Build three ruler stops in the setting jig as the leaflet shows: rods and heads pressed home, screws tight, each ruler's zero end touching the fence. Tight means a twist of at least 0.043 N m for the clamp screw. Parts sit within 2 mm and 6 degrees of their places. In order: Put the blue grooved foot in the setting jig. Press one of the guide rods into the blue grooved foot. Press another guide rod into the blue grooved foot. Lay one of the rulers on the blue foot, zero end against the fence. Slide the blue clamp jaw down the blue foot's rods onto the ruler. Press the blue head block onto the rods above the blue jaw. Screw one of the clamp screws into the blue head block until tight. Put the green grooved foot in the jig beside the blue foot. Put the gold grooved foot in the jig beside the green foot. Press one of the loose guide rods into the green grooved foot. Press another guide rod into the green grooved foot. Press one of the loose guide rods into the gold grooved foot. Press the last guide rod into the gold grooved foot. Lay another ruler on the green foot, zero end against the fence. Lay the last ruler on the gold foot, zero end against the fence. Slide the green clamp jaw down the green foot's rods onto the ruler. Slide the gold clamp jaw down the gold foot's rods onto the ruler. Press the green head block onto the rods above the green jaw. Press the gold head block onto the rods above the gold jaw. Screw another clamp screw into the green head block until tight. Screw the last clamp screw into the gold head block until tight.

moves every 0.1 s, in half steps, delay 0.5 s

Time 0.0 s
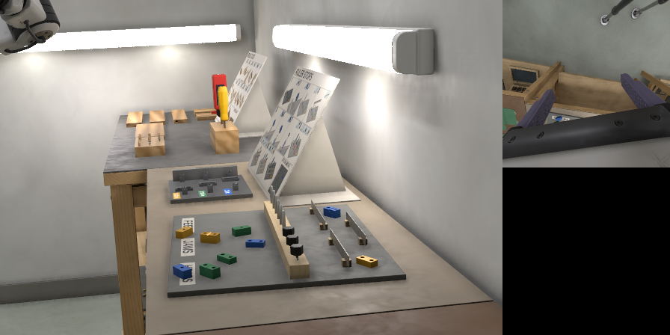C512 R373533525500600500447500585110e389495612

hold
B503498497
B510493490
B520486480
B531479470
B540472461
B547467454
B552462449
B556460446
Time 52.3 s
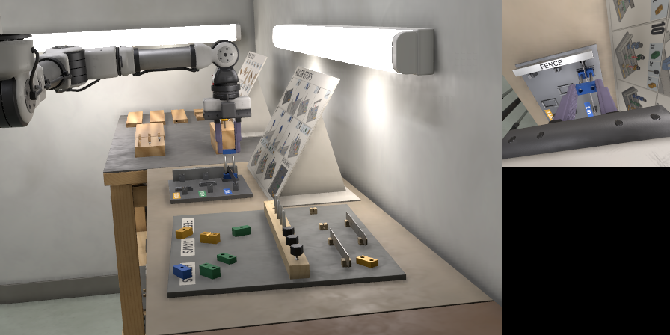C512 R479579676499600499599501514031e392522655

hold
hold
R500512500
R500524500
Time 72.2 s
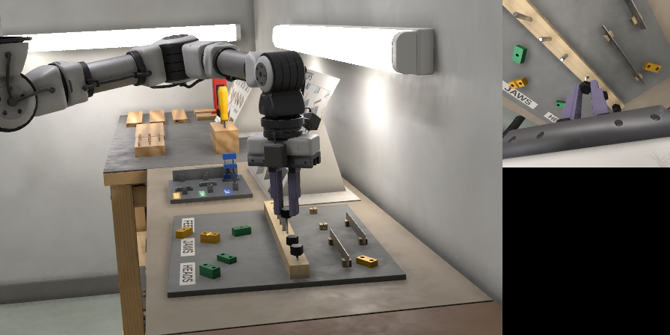C512 R509580539500600500591500460016e460519614

R454490608502460501500
R455488609500460500500
R458490609500460500500
R463488610500458500500
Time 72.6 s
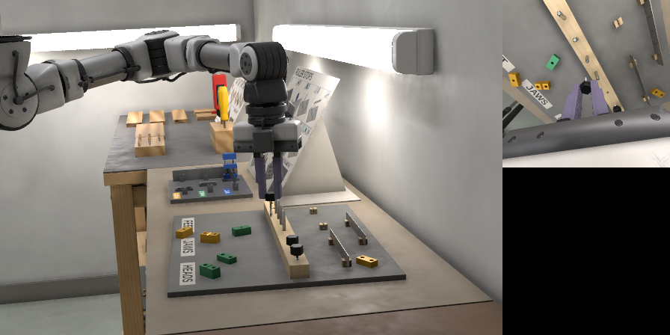C512 R502577557500600500598500482016e450516627

R464490611500458503500e410498537
R467490613500458503500e412500531
R470490613502460501500e416502525
R475488614500460500500e421498518
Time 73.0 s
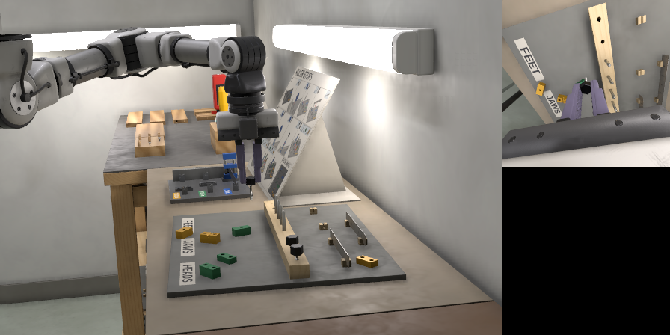C512 R493575579500600500599500510016e432514641

R479488614500460500500
R482490617500460500500
R485490616502460501500
R488488616502458501500
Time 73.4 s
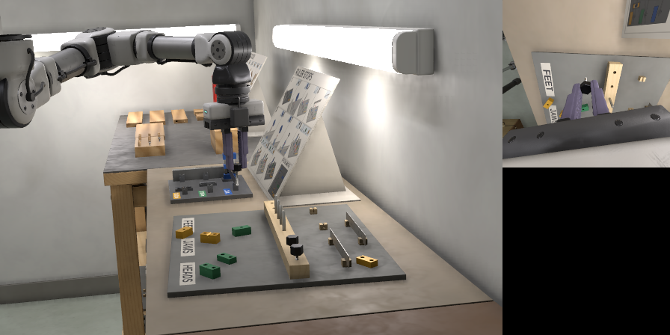C512 R486573601499600500592501539016e413514650

R491488616502458501500
R493490615501460498500
R493492615501460498500
R495492616500460500500e494506501
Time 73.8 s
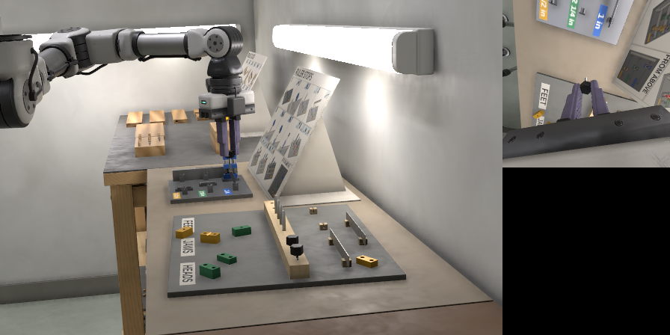C512 R482570625500600499578501563016e398513653

R493496615502460501500
R495500606502462501500
R496506585503470500500
R498512559501478498500
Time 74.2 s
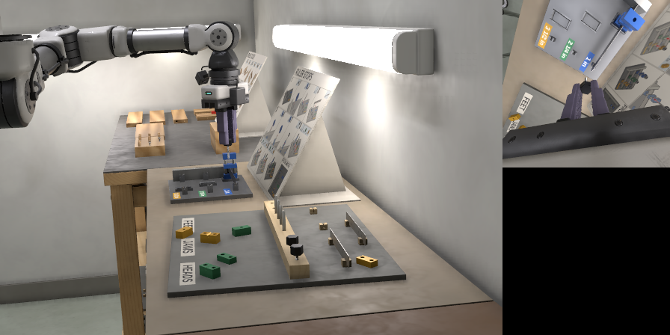C512 R481568648500600500557501582016e391512654

R500510530500488500500
R500504510
hold
hold
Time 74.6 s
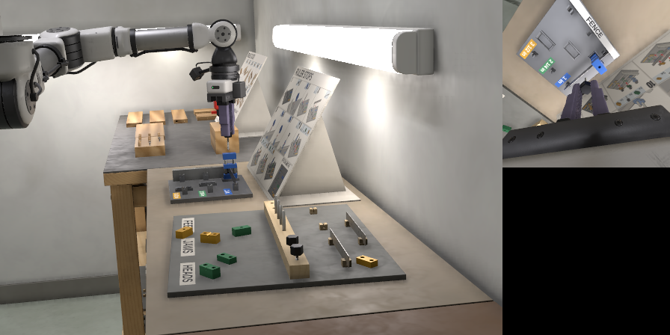C512 R480567670499600499532501595016e391512654

hold
R500506500
R502510501
R502512501
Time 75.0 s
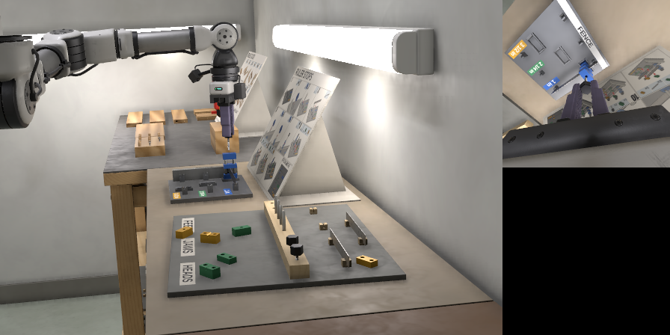C512 R480569676499600499525501597016e393514654

R500510500
R500510500
R500510500
R500508500
hold
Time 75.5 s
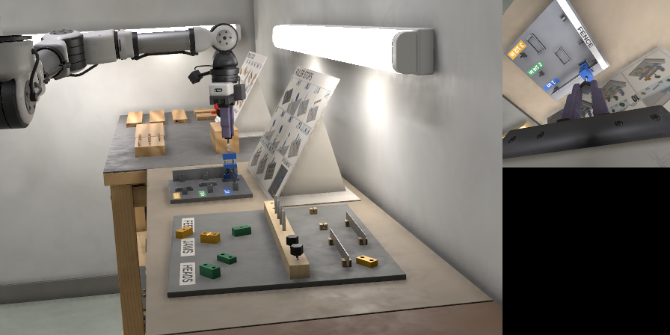C512 R479570676499600499525501597016e393514654

hold
hold
R501508498500502500509
R501516498
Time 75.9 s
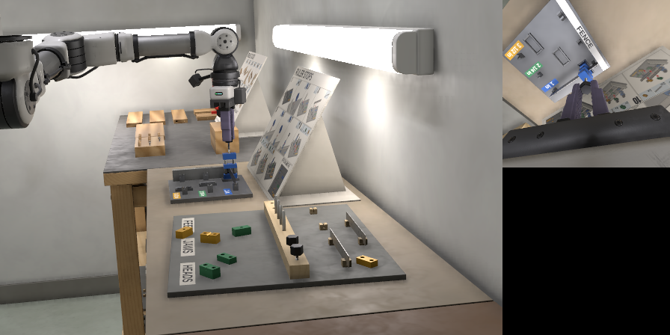C512 R480572676499600499525501597016e393515654

R500522500
R500520500
R500512500
R500504500501500498509
hold
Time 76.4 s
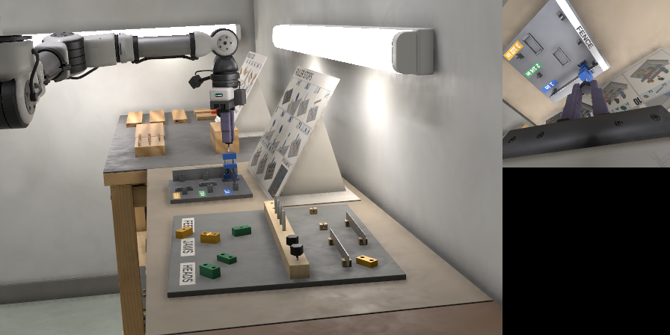C512 R480573676499600500526501597016e393515654

R500504500500498500509
hold
hold
R500502500
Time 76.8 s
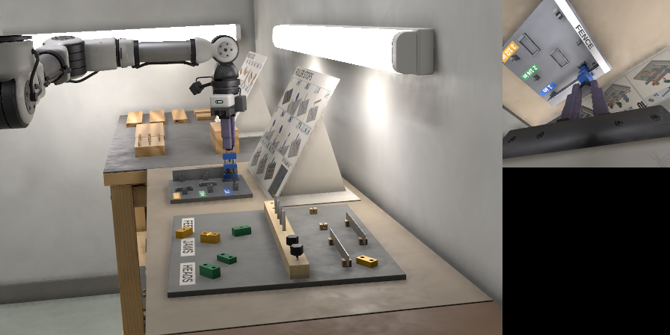C512 R480577676499600500526501597017e393517654

hold
hold
R500502500500518500500
R499502502500538500500
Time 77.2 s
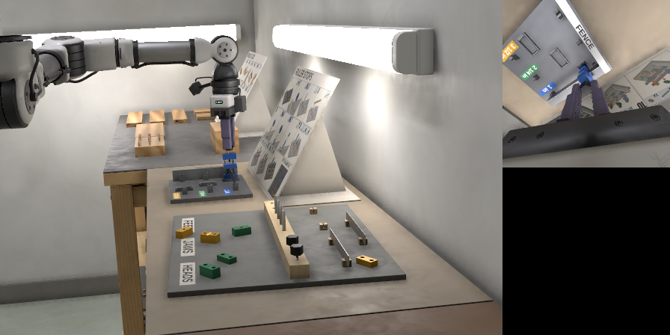C512 R480577676500600500525500597017e392517654

R499502502500570500500
R500502500500598500500
R500502500500614500500
R500502500500618500500
R500502500500618500500
R500502500500618500500
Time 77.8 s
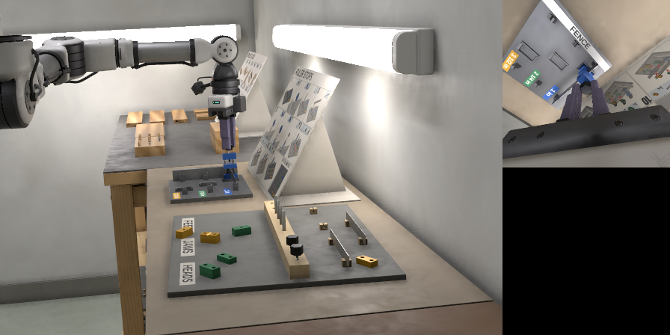C512 R479577676500600500541500591017e392517654

R500502500500618500500
R500500500500618500500e499516502
R500500500500618500500
R500500500500616500500
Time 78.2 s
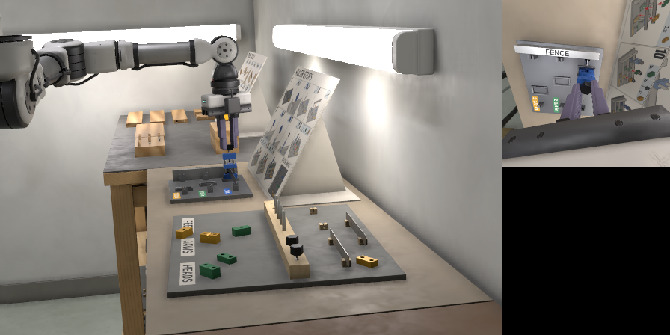C512 R479577676500600500594501535017e392519655

R500500500500616500500
R500500500500618500500
R500500500500618500500
R500500500500616500500
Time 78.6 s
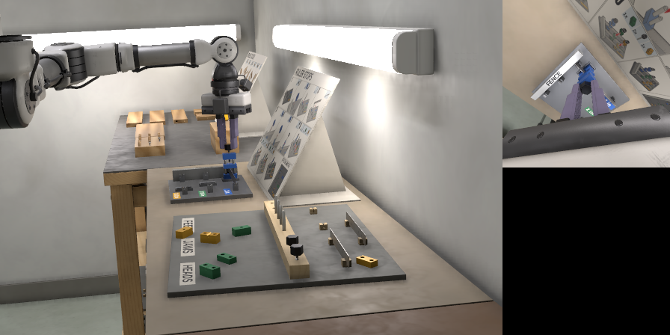C512 R479577676499600500590501456017e392520655

R500500500500616500500
R500500500500618500500
R500500500498618499500
R500500500500618500500
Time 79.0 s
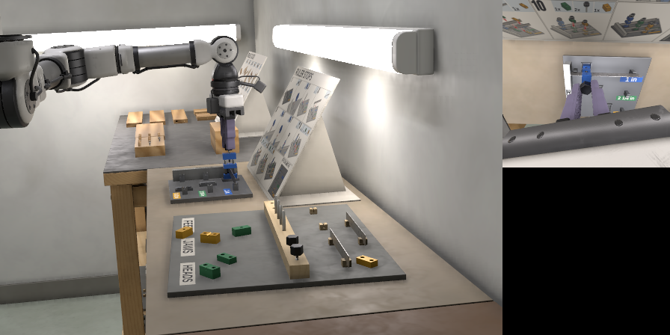C512 R479577676499600500529500404017e392522655

R500500500500618500500
R500500500500618500500
R502500501499616502500
R500500500500616500500
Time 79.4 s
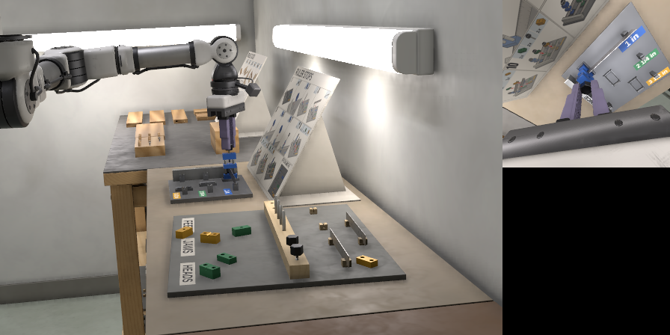C512 R479577676499600500450500413017e392522655

R500500500500618500500
R500500500500614500500
R500500500500588500500e500506500
R500500500500558500500
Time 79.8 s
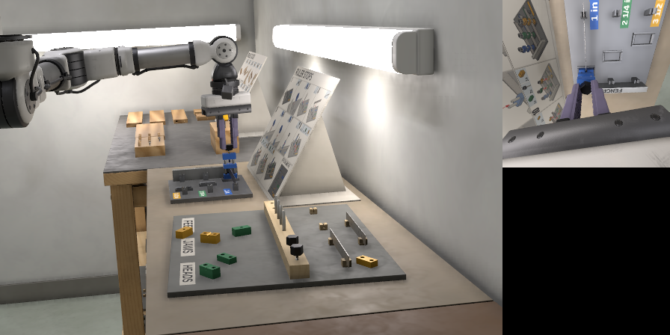C512 R479577676500600500403500477017e392523655

R500500500500530500500
hold
hold
hold
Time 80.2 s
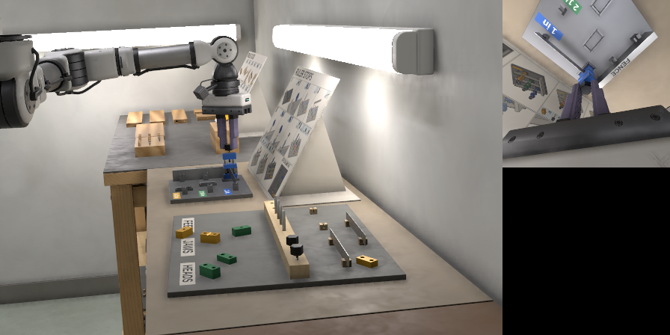C512 R479577676499600499415500553017e392524655

R500500500500500500510
R500500500500500500505
hold
hold
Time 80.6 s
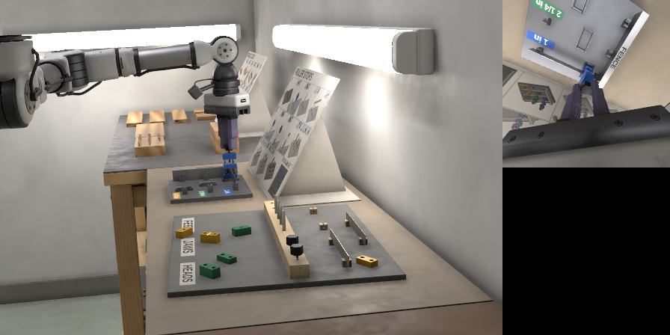C512 R479577676499600499427500568017e393524655

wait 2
R500500500500492500500
R500502500500476500500
R498502499502448501500
R498500499502414501500
R500500500500392500500
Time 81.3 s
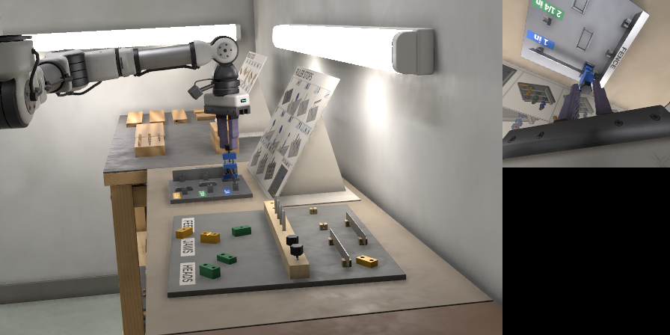C512 R479577676499600499427500568022e393524655

R500500500500382500500e500504500
R500500500500382500500
R500500500500382500500
R500500500501382498500
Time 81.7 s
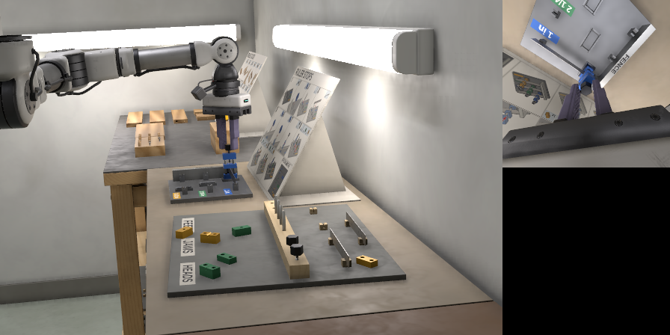C512 R479577676499600500412499548022e393524655

R500500500500382500500
R500500500500382500500
R500500500500382500500
R500500500500382500500
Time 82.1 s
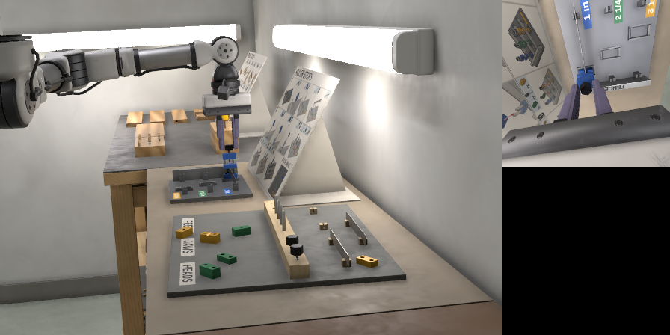C512 R479577676499600500405499470022e393524655

R500500500500382500500
R500500500502382501500
R500500500502382501500e500502500
R500500500500382500500
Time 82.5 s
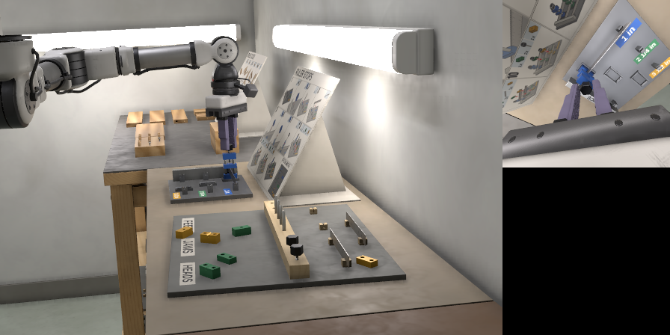C512 R479577676499600500458499409022e393523655

R500500500501380498500
R500500500501380498500
R500500500500382500500
R500500500500382500500
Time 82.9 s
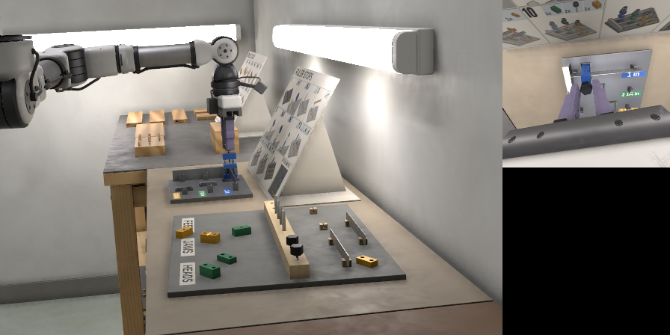C512 R479577676499600500537500407022e393522655

R500500500500382500500
R500500500500382500500
R500500500500382500500
R500500500500382500500
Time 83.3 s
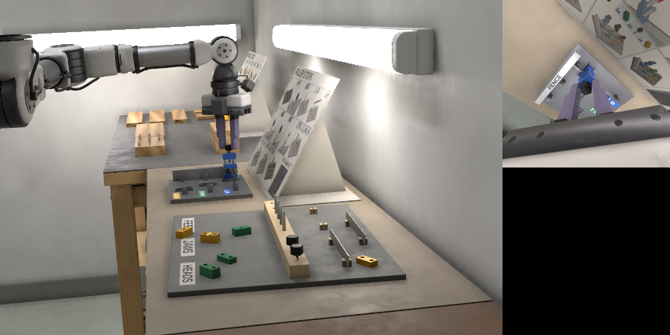C512 R479577676500600500594500465022e392521655

R500500500500382500500
R500500500500398500500
R500500500500426500500
R500500500500456500500
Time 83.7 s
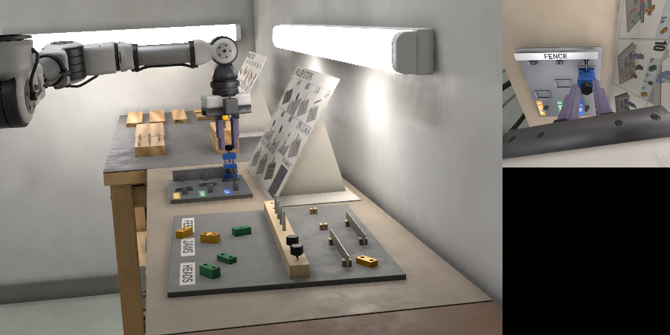C512 R479577676499600500590501545022e392520655

hold
hold
R500500500499500502500
R500500500499500502497
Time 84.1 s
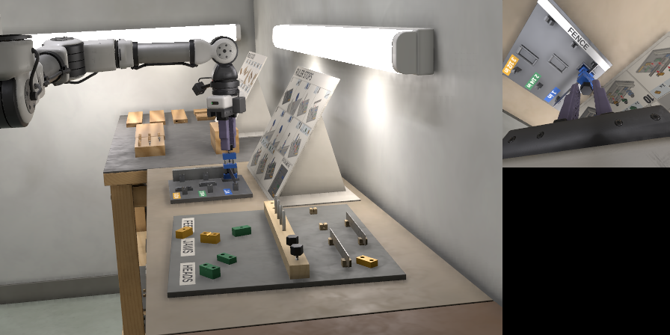C512 R479577676500600500535500594022e392518654

R500500500500500500500
hold
R500500500
R500500500500500500497
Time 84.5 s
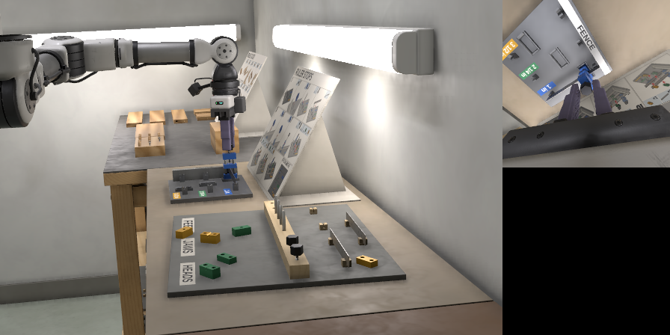C512 R479577676499600500522500597022e392517654

hold
hold
hold
R500500500500510500500
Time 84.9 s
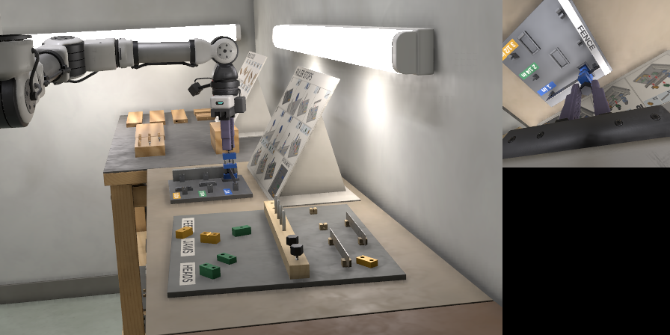C512 R479577676499600500522500597019e392517654

R500502500500526500500e502508501
R500502500500552500500
R500502500500584500500
R500502500500608500500
R500502500500618500500
R500502500500618500500
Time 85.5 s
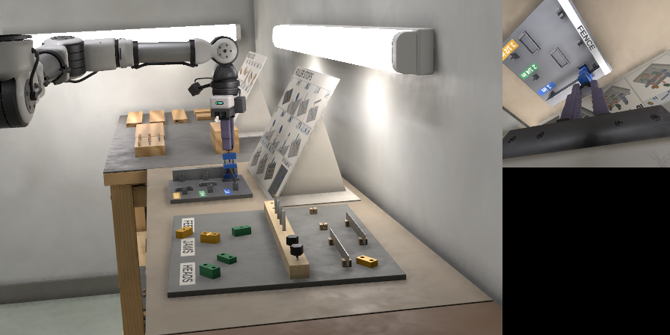C512 R479577676499600500524500597017e392517654

R500502500500618500500
R500502500499618502500
R500502500499618502500
R500500500500618500500e503516502
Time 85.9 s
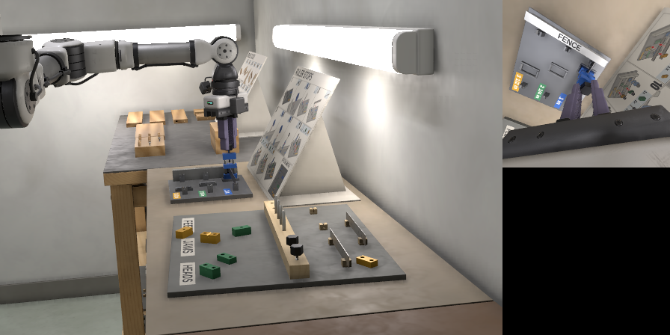C512 R479577676499600500569500572017e392519655

R500500500500620500500
R500500500500620500500
R500500500500618500500
R500500500498618499500
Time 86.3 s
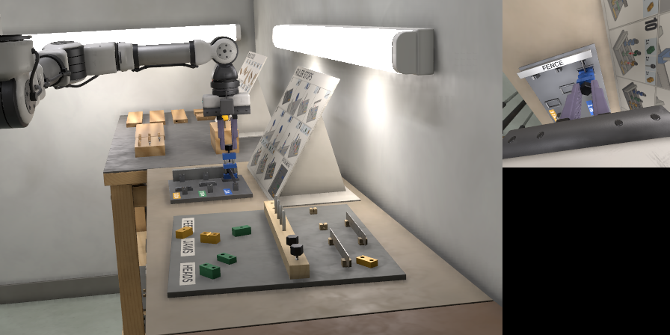C512 R479577676499600500600501498017e392520655

R500500500498618499500
R500500500500618500500
R500500500500618500500
R500500500500618500500
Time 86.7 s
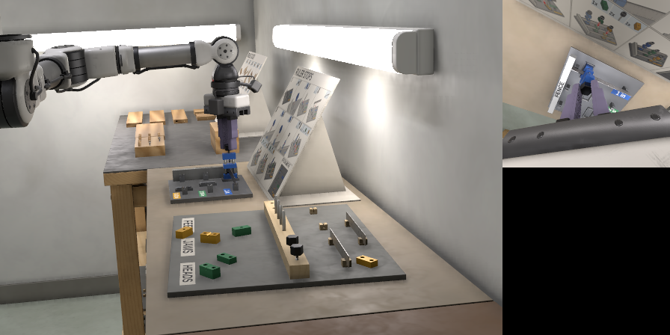C512 R479577676499600500566501425017e393522655

R500500500499618502500
R500500500500618500500
R500500500500618500500
R500500500500618500500
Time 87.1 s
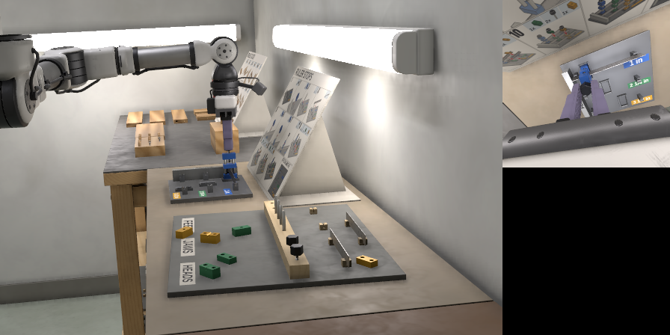C512 R479577676499600500490500400017e392523655

R500500500499618502500
R500500500500618500500
R500500500500620500500e500508500
R500500500500604500500
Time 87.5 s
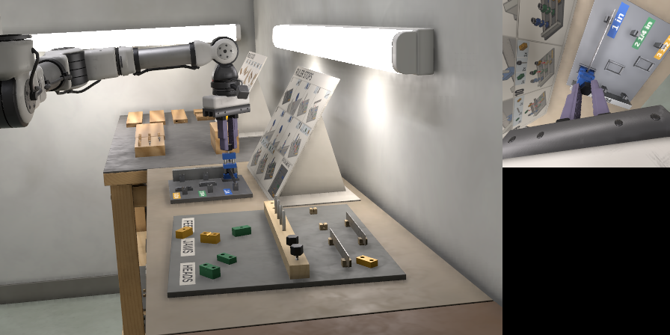C512 R479577676499600500420499439017e392523655

R500500500500574500500
R500500500500542500500
R500500500500518500500
hold
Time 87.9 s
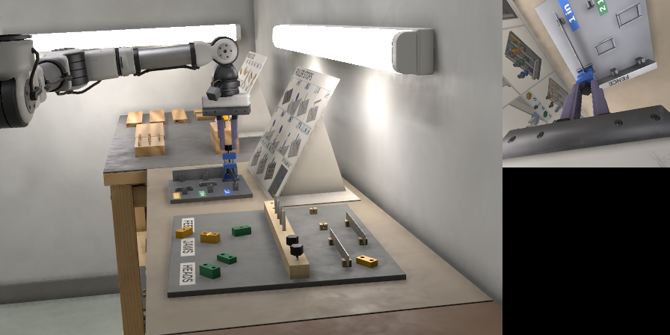C512 R479577676499600500401499517017e392524655

hold
R500500500500500500505
hold
hold
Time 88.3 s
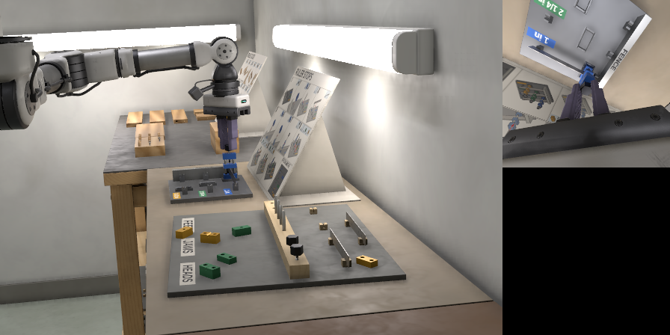C512 R479577676499600500425500566017e392525655

hold
R500500500500498500500
R500500500500484500500
R500500500500464500500
R500500500500430500500
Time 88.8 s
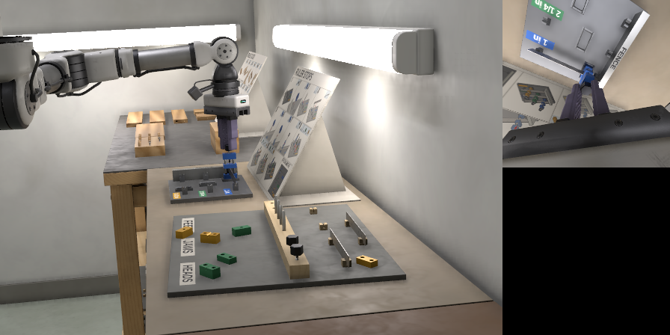C512 R479577676499600500427500568022e392525655

R500500500500400500500
R500500500500384500500
R500500500500382500500
R500500500500382500500e504502501
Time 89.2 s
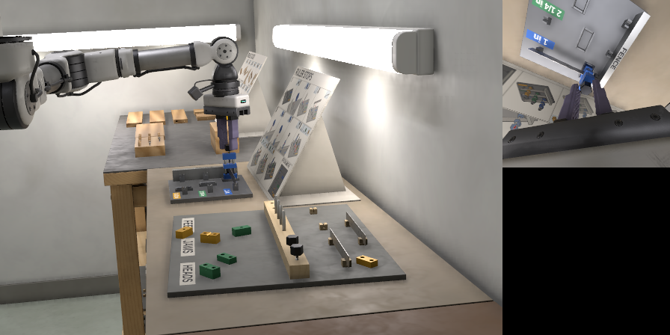C512 R479577676499600500424500565022e392525655

R500500500500382500500
R500500500500382500500
R500500500500382500500
R500500500500382500500
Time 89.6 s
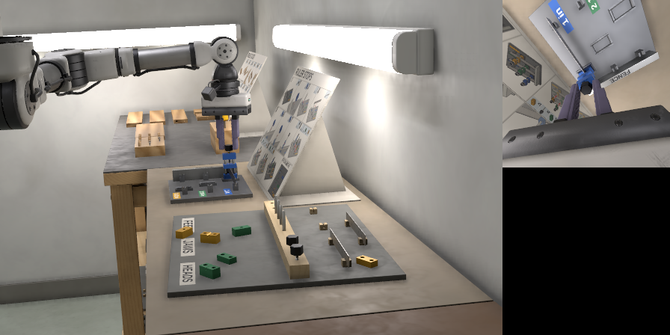C512 R479577676499600500400499510022e392524655

R500500500500382500500
R500500500500382500500
R500500500500382500500e502502501
R500500500502382501500
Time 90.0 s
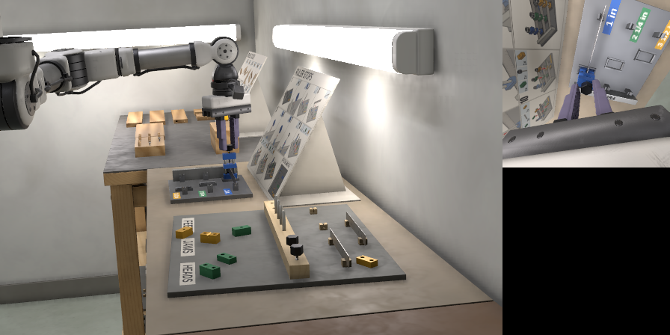C512 R479577676499600500425499434022e392524655

R500500500502382501500
R500500500500382500500
R500500500501382498500
R500500500500382500500
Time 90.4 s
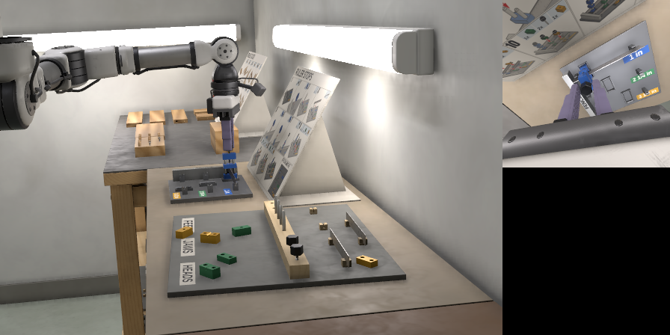C512 R479577676499600500497500400022e392522655

R500500500500382500500
R500500500500382500500
R500500500502382501500
R500500500500382500500
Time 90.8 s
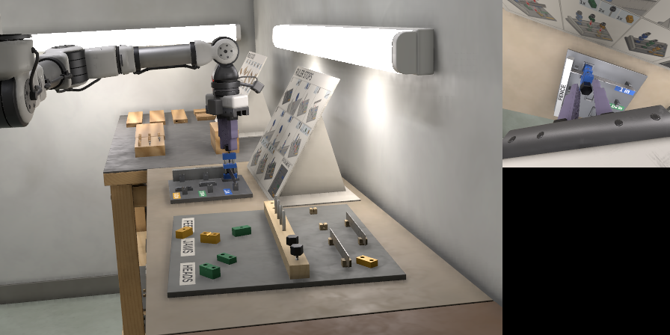C512 R479577676499600500571501430022e393522655

R500500500500380500500
R498500499500380500500e500498500
R500500500500386500500
R500500500500412500500
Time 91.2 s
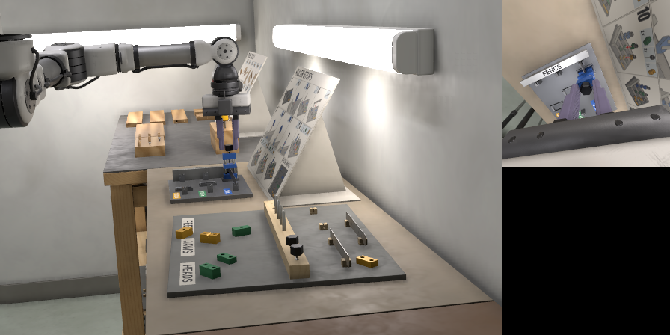C512 R479577676499600500600501505022e392520655

R500500500500442500500
R500500500500470500500
R500500500
hold
